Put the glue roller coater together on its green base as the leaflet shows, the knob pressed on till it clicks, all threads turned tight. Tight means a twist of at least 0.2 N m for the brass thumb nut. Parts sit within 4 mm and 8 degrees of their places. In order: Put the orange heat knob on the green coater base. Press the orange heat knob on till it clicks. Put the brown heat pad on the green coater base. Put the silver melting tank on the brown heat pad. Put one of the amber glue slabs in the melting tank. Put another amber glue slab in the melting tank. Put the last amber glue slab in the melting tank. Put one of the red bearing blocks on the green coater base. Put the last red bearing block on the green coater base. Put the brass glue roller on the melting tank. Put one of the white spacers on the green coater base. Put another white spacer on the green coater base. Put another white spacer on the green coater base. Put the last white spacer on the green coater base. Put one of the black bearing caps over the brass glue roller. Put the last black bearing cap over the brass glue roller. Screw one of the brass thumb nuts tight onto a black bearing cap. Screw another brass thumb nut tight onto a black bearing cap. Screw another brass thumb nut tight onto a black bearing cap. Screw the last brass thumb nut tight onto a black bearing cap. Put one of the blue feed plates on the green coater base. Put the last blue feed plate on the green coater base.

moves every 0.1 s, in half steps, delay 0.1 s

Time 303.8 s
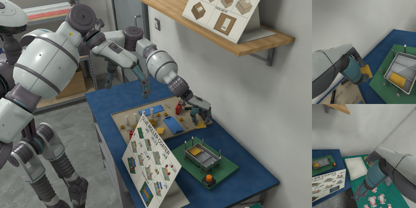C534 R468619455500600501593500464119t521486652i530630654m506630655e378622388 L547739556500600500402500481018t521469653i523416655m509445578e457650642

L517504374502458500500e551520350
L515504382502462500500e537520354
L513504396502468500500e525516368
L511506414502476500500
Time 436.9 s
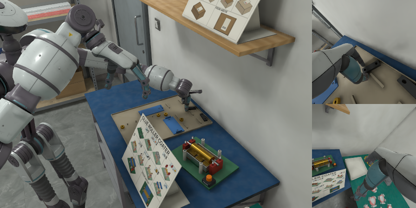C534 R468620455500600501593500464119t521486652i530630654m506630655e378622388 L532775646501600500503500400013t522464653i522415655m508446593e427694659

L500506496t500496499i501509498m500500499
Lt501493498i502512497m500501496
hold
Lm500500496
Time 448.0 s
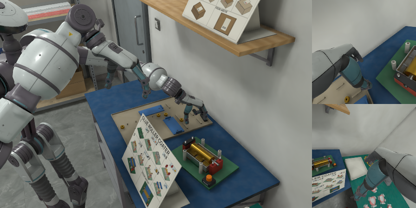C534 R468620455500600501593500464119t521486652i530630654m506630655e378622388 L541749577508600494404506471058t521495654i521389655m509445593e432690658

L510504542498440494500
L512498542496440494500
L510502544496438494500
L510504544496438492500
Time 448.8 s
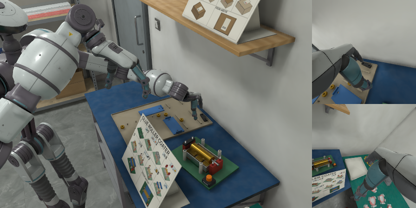C534 R468620455500600501593500464119t521486652i530630654m506630655e378622388 L546748596524597499465508407058t521496654i521389655m509445593e435700645

L514510548492440492500e516516454
L514518552490440492500e514516454
L514524554492442492500e514514456
L512538550496462494500
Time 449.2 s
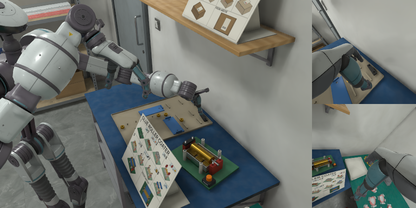C534 R468620455500600501593500464119t521486652i530630654m506630655e378622388 L549750607530595505510502401058t521496654i521389655m509445593e438703637

L512546540500484494500
L508546528
L502540516
L500534508
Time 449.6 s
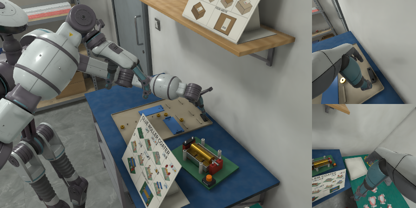C534 R468620455500600501593500464119t521486652i530630654m506630655e378622388 L552759617533594509527500404058t521496654i521389655m509445593e438706633

L500530502
L500520500
hold
hold
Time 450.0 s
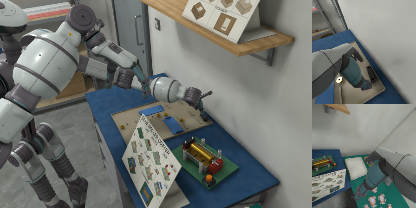C534 R468620455500600501593500464119t521486652i530630654m506630655e378622388 L552765618533594509527500404058t521496654i521389655m509445593e437708632

L500500500
hold
hold
hold
Le508482514
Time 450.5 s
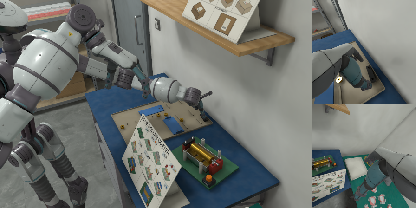C534 R468620455500600501593500464119t521486652i530630654m506630655e378622388 L552765618533594509527500404058t521496654i521389655m509445593e437708632

Le516464524
L500498500e518456526
Le518456522
Le518456520
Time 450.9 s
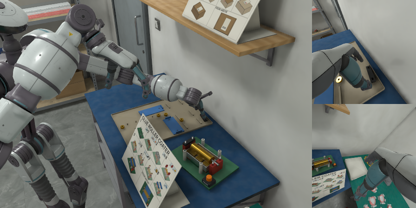C534 R468620455500600501593500464119t521486652i530630654m506630655e378622388 L552765618533594510527500404058t521496654i521389655m509445593e440702636

L500502498e520456518
Le520456516
Le518456512
Le518454510
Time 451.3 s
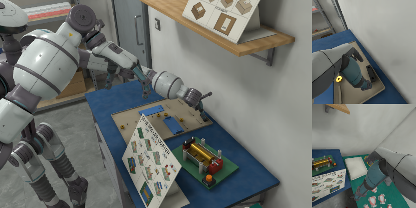C534 R468620455500600501593500464119t521486652i530630654m506630655e378622387 L552766618533594510527500404058t521496654i521389655m509445593e444693639

Le518456508
L498502500e518458506
Le518458504
L500498498e516456502
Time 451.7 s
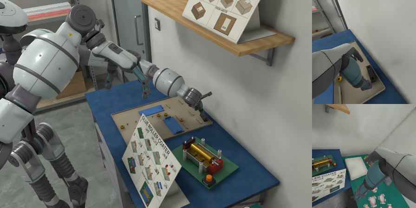C534 R468620455500600501593500464119t521486652i530630654m506630655e378622388 L552765618533594510527500404058t521496654i521389655m509445593e448683641

Le516458500
Le518458498
L500500500e518460496
Le516464496
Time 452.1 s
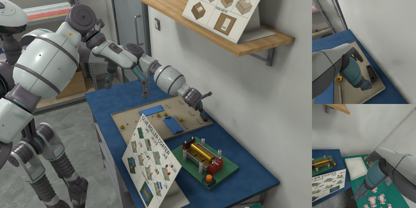C534 R468620455500600501593500464119t521486652i530630654m506630655e378622388 L552765618534594510527500404058t521496654i521389655m509445593e451674641

hold
hold
hold
hold
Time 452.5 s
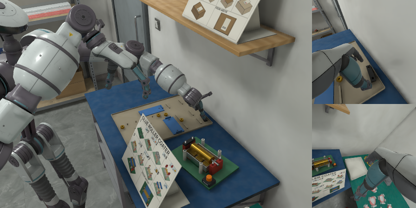C534 R468620455500600501593500464119t521486652i530630654m506630655e378622387 L552765618533594509527500404058t521496654i521389655m509445593e453670641

L498502500
L500502500
L506506500500500502500
L510510502
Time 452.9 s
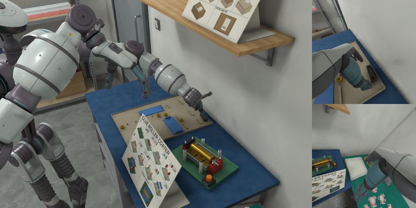C534 R468620455500600501593500464119t521486652i530630654m506630655e378622387 L552765618533594509527500404058t521496654i521389655m509445593e453670641

L512514502
L514516504500502500500
L514524504
L512532504
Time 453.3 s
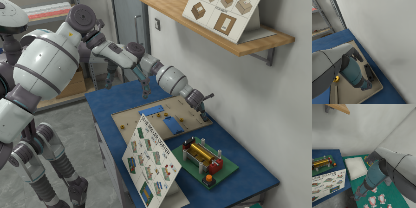C534 R468620455500600501593500464119t521486652i530630654m506630655e378622387 L555769619532594509527500404058t521496654i521389655m509445593e454671638

L508532500
L502524500e502506486
L500514498
hold
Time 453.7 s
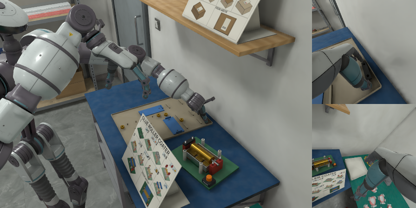C534 R468620455500600501593500464119t521486652i530630654m506630655e378622387 L556774619533594509527500404058t521495654i521388655m509445593e455674634

Lt500499500i500502500m500500499
Lt500495500i500505500m500500496
Lt500493500i500506500
L500504500m500500496
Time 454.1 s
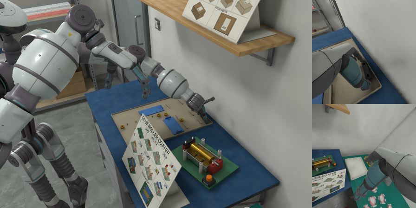C534 R468620455500600501593500464119t521486652i530630654m506630655e378622388 L556774619533594509526500404058t522496654i522389655m509445590e455674634

L500502500i500507500m500500496
Lt499493500i499507500m500500496
Lt499494500i500507500m500500496
Lt499494500i500506500m500500496
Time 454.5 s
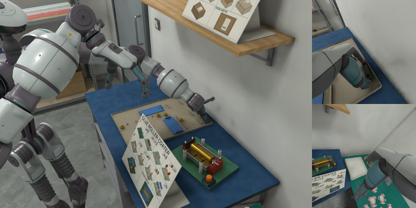C534 R468620455500600501593500464119t521486652i530630654m506630655e378622388 L556774618533594509527500404051t522490654i522393655m509445585e455674634

Lt499494500i500507500m500500496
Lt499494500m500500496
Lt500494500i500506500m500499497
Lt500493500i500506500
